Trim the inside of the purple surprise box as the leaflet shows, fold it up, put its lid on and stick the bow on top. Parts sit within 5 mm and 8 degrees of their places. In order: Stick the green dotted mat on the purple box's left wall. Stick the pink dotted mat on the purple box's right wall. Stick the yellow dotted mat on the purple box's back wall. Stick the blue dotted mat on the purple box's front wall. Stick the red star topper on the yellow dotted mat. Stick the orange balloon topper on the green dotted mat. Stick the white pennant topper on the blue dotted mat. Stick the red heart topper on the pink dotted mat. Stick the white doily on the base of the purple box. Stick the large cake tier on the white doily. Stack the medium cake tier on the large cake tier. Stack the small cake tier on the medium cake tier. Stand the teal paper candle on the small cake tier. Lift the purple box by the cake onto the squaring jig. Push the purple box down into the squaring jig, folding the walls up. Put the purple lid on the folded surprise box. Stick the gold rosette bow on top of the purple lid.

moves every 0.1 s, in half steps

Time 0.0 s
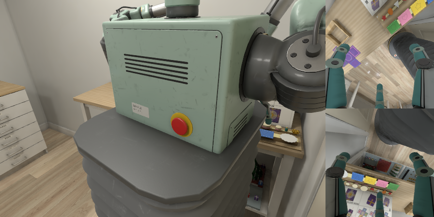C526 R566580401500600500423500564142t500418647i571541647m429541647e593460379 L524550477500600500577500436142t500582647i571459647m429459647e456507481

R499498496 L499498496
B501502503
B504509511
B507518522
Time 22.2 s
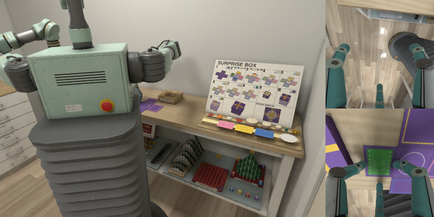C526 R446623536499600497553498415069t500457646i537522647m463521646e510544514 L359570513500600500600500510142t500582647i571459647m429459647e307527467

hold
hold
R509492493500504500500i499499499m501500500
R521486487500508500500t500501500
R541476476500514500500
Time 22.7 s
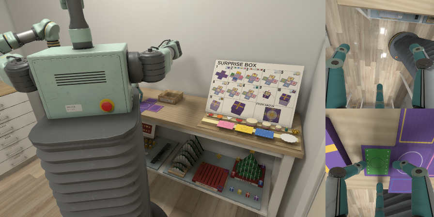C526 R447622535499600497551498414068t500457646i536521646m464521646e512543514 L359571513500600500600500510142t500582647i571459647m429459647e307527467

R560468464500520500500
R581460453500528500500e579460472
R594458444500532500500e592454462
R601462439500536500500
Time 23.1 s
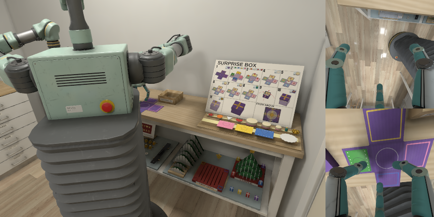C526 R461616527499600498537498407067t500458646i536521646m464521646e526536509 L359571512500600500600500510142t500582647i571459647m429459647e308528467

R603464438500538500500
R605474438498538498500
R605478438498538498500
R605486438500538498500
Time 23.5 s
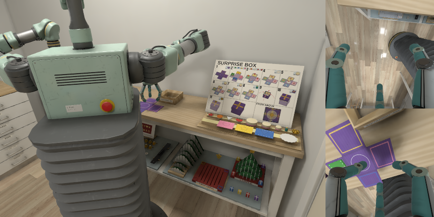C526 R478611517498600498516498401067t500458646i536521646m464521646e545531496 L359570512500600500600500510142t500582647i571459647m429459647e307527467

R605492436500538498500
R605496436500538500500
R605496436498538500500
R605498436500538500500
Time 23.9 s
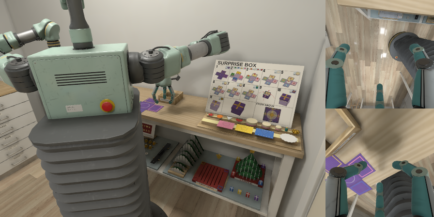C526 R500610504497600499488499401067t500458646i536521646m464521646e563533477 L359570513500600500600500510142t500582647i571459647m429459647e307528467

R605498436500538498500
R604498434500538498500
R604498434498538498500
R602498432498538500500
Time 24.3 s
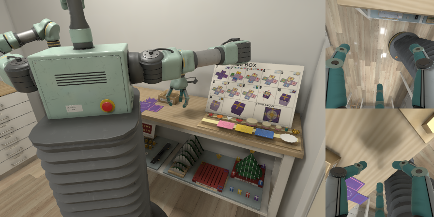C526 R519610492497600499463498407067t500458646i536521646m464521646e577540451 L359570513500600500600500510142t500582647i571459647m429459647e308528467

R600498431500538500500
R598498429500538498500
R597496427500538498500e499558353
R595496425498538498500e488554360
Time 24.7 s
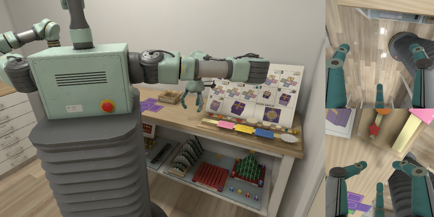C526 R538610479497600500441498419067t500458646i536521646m464521646e580551421 L359570512500600500600500510142t500582647i571459647m429459647e308528468

R595498423498538500500e477546368
R595498421498538500500e470532377
R593498421500538500500e464524390
R584502429500534498500e466516406
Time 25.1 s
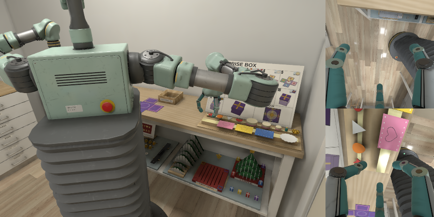C526 R556610464496600501423497436067t500458646i536521646m464521646e574559396 L359570513500600500600500510142t500582647i571459647m429459647e308528468

R571508440500530498500e469516431
R549512457498520498500e478516458
R531510472500514500500e485512476
R514506486
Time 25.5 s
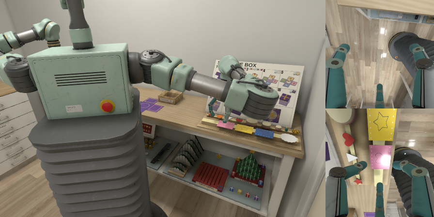C526 R566612455496600501414497448067t500458646i536521646m464521646e569562385 L359570512500600500600500510142t500582647i571459647m429459647e308527468

R505500493
R500496498500500498500
hold
hold
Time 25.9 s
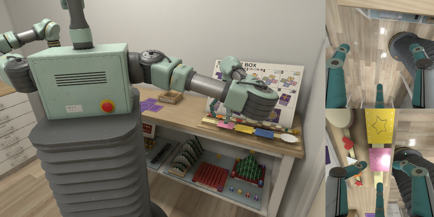C526 R567612455497600501414498450067t500458646i536521646m464521646e568562384 L359570513500600500600500510142t500582647i571459647m429459647e308528468

R500498498
hold
R500500498
R498504498
R498510498
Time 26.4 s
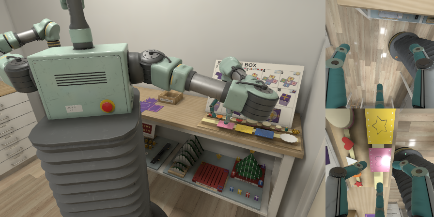C526 R567613455497600501414498450067t500458646i536521646m464521646e568562384 L359570513500600500600500510142t500582647i571459647m429459647e308528468

R498516498
R498520498
R498520498
R498516498
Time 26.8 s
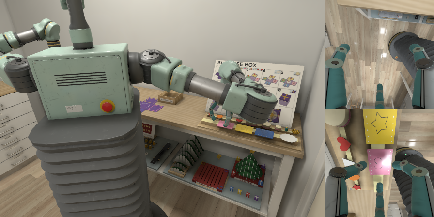C526 R567617455497600501414498450067t500458646i536521646m464521646e568564384 L359570513500600500600500510142t500582647i571459647m429459647e308528468

R500512498e496516502
R498508498
R500502498500500500500
hold
hold
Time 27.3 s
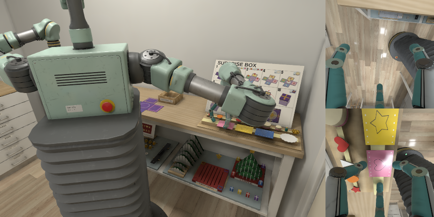C526 R567619455497600501414497449067t500458646i536521646m464521646e567566384 L359570513500600500600500510142t500582647i571459647m429459647e308527468

Rt500508500i493496500m507496500
Rt500512500i490494500m510494500
Rt500512500i490495500m510494500
R498498498t500502500i499499500m501499500
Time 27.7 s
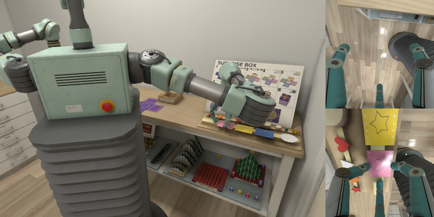C526 R567619455497600501414498449051t500467647i532519647m473516647e567566384 L359570512500600500600500510142t500582647i571459647m429459647e308528468

Rt500500499i496497499m500500499
hold
hold
hold
R498488498
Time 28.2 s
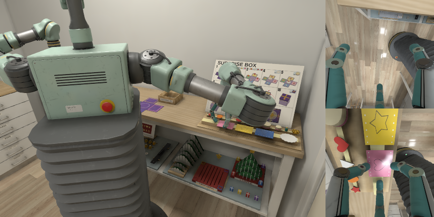C526 R567619455497600501414497450052t500466646i531518647m472516646e567566384 L359570513500600500600500510142t500582647i571459647m429459647e308528468

R494478503500502500500
R481470512500510500500
R465470527500518500500i498498499
R447478539500528500500e529468551
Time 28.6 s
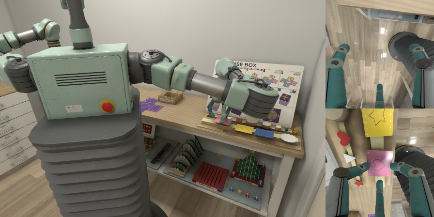C526 R564615457497600501411498454052t500465646i530518647m472516646e570561387 L359570513500600500600500510142t500582647i571459647m429459647e308527468

R434488551500536500500e533472568
R427494556500540500500e535470580
R423496558500542500500e534466592
R421498559500542500500e530468605
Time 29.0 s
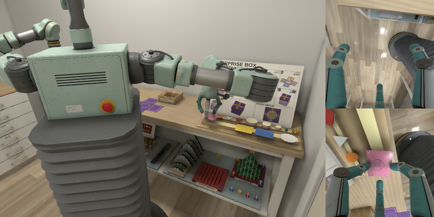C526 R549613469498600501402498481052t500465646i530519646m472516646e576555401 L359570513500600500600500510142t500582647i571459647m429459647e308528468

R423498558500542500500
R423496560500542500500
R423496558500542500500
R423496558500544500500
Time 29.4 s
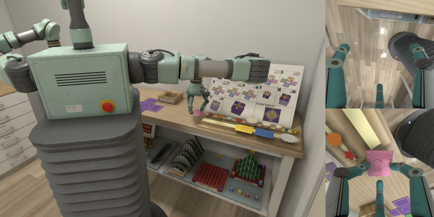C526 R535613481499600501400499508052t500465646i530519646m472516646e580548423 L359570513500600500600500510142t500582647i571459647m429459647e308527468

R423498558500544500500
R423498558502542502500
R423498558502542502500
R423496558502542500500
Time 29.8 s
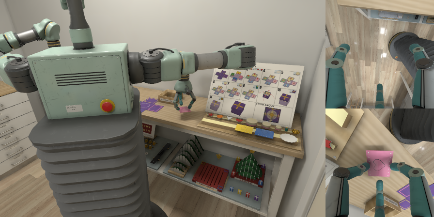C526 R521614493499600502406498535052t500465646i530519646m472516646e578542447 L359570513500600500600500510142t500582647i571459647m429459647e308527468

R423496560500542500500e456466625
R423496560502542500500
R423498560502542500500
R423502558502542502500
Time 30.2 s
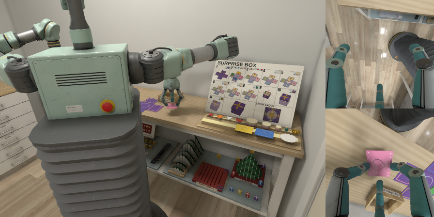C526 R509614503500600502417499556052t500465646i530519646m472516646e568536470 L359570513500600500600500510142t500582647i571459647m429459647e308528468

R423508558502542502500
R423514558502542502500
R425520558502542500500
R432524551502538502500
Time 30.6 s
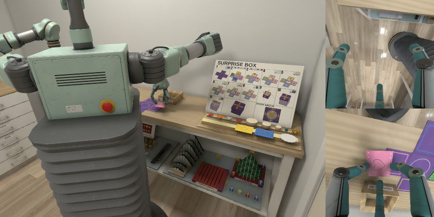C526 R493617516501600503438499579052t500465646i530519646m472516646e555534488 L359570513500600500600500510142t500582647i571459647m429459647e308528467

R443526544502532502500
R459520529500524502500
R474514519500516500500
R487506508
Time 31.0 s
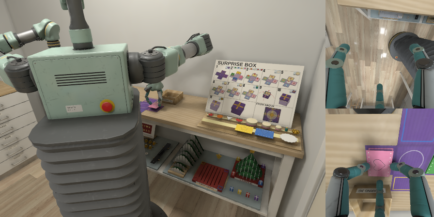C526 R485621522501600503451498587052t500465646i530519646m472516646e546536496 L359570513500600500600500510142t500582647i571459647m429459647e308528467

hold
R500498498502500502500
hold
hold
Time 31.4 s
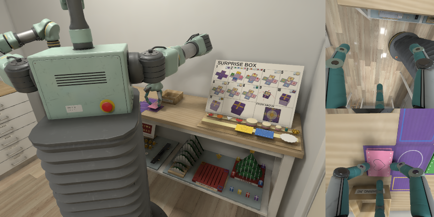C526 R485621522501600503451497587052t500465646i530519646m472516646e545536497 L359570513500600500600500510142t500582647i571459647m429459647e308528467

R502500498500498500500
R500502498
R500508500500496500500
R500512500500496500500
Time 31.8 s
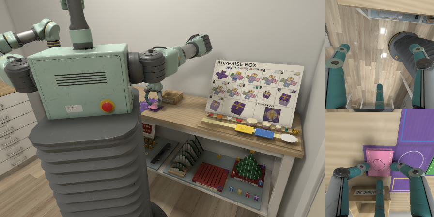C526 R485623523501600503449498586052t500465646i530519646m472516646e545537497 L359570513500600500600500510142t500582647i571459647m429459647e308528467

R500514498500496500500
R500512498
R502508498
R502506498
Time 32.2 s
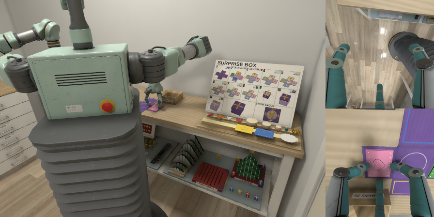C526 R485625523501600503448498586052t500465646i530519646m472516646e545538497 L359570513500600500600500510142t500582647i571459647m429459647e308528467

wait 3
Rt500501500i499498499
Rt500497500i502500500m496502501
Rt500493500i506502500m492504501
Rt500492501i507502501m491505501
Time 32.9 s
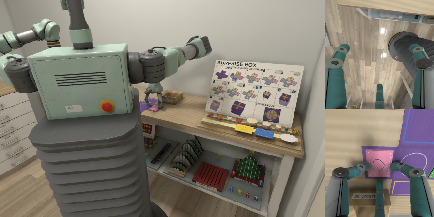C526 R485625523501600503448498586056t500464646i531519646m469518646e545539497 L359570513500600500600500510142t500582647i571459647m429459647e308528467

Rt500492501i507503501
Ri506503501m497502500
Rt500494501i506503501
hold
R502500498
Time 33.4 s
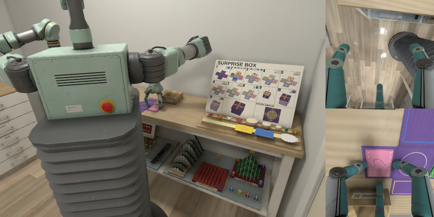C526 R485625523501600503448498586069t500457647i537521647m463521647e545539497 L359570513500600500600500510142t500582647i571459647m429459647e308528467

R502496498i504502500
R502490498i503502500
R502486498t500500499
R500486498t500502500i498499500
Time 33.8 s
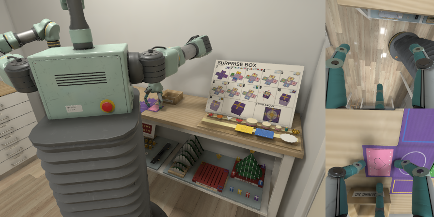C526 R485624523501600503448498586073t500455647i540523647m463521647e545538497 L359570513500600500600500510142t500582647i571459647m429459647e308528467

Rt500503500
Ri497499500
Ri498499500
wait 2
R509492491
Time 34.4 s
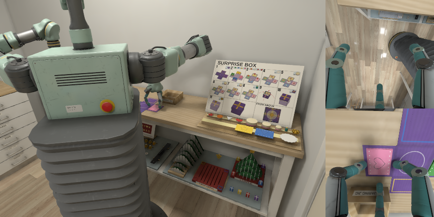C526 R485623523501600503448498586069t500458647i537521647m463521647e545537497 L359570513500600500600500510142t500582647i571459647m429459647e308528467

R520486483500502500500
R538474469500506500500
R557466454500510500500
R575458440500512500500
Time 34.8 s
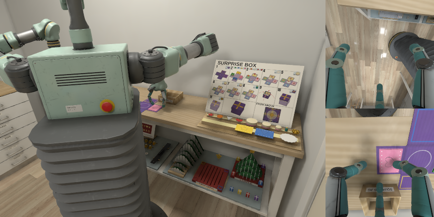C526 R493619516501600503452498588069t500458647i537521647m463521647e552535491 L359570513500600500600500510142t500582647i571459647m429459647e308528467

R588458430500514502500
R593462427500514502500
R597468425498514500500
R597474425498514500500
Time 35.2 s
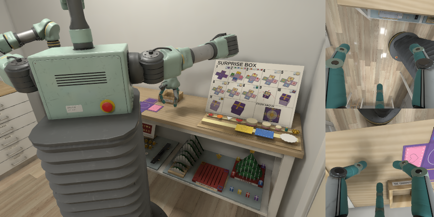C526 R510612503500600503460497592069t500458647i537521647m463521647e568535470 L359570512500600500600500510142t500582647i571459647m429459647e308528467

R597480423498516500500
R597488421500516500500
R599492421500516500500
R599496423498514500500
